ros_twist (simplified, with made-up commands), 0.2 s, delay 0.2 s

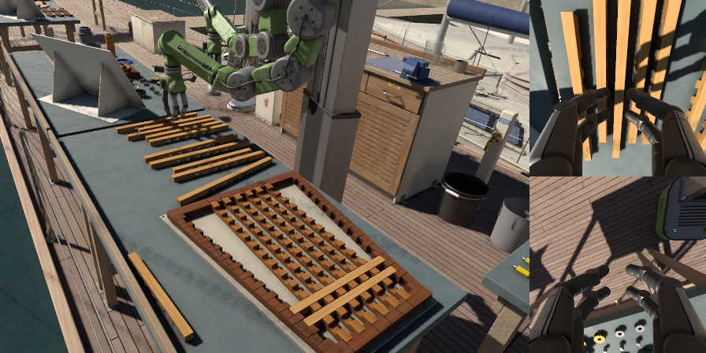R 215 -608 85, 0 0 -100, 0 100 0, 23, tips 18 -19 146, 18 19 146, -18 19 146, -18 -19 146. L 437 -145 67, -1 1 -100, -36 93 1, 22, tips 19 19 146, 18 -19 146, -18 -19 146, -18 19 146. Base. Camera 523 1213 633, -27 -81 -52, -96 28 7

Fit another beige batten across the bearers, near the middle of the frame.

right_twist: {linear: {x: 0.000, y: 0.000, z: 0.000}, angular: {x: 0.00, y: 0.00, z: 0.00}}
right_gripper: {position: 0.023}
right_thumb: {thumb_x: 0.000, thumb_y: 0.000, thumb_z: 0.000}
right_index: {index_x: 0.000, index_y: 0.000, index_z: 0.000}
right_middle: {middle_x: 0.000, middle_y: 0.000, middle_z: 0.000}
right_ring: {ring_x: 0.000, ring_y: 0.000, ring_z: 0.000}
left_twist: {linear: {x: -0.014, y: -0.125, z: -0.004}, angular: {x: 0.00, y: 0.00, z: 0.00}}
left_gripper: {position: 0.022}
left_thumb: {thumb_x: 0.000, thumb_y: 0.000, thumb_z: 0.000}
left_index: {index_x: 0.000, index_y: 0.000, index_z: 0.000}
left_middle: {middle_x: 0.000, middle_y: 0.000, middle_z: 0.000}
left_ring: {ring_x: 0.000, ring_y: 0.000, ring_z: 0.000}
cmd_vel: {linear: {x: 0.000, y: 0.000}, angular: {z: 0.00}}
